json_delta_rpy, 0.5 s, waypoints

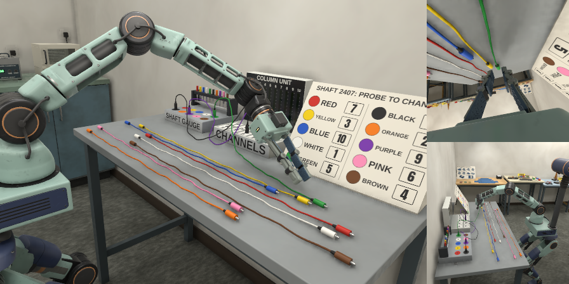R 566 -433 58, -9 -77 -63, 99 -11 0, 24. Base. Camera -111 -848 402, 63 70 -33, 75 -66 3

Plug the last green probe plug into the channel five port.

{"arm": {"position": {"x": -1.6, "y": -10.4, "z": -3.4}, "rotation": {"roll": 0.0, "pitch": -0.2, "yaw": 0.6}}, "base": {"forward": -0.2, "left": 0.0, "turn_left": 0.0}}
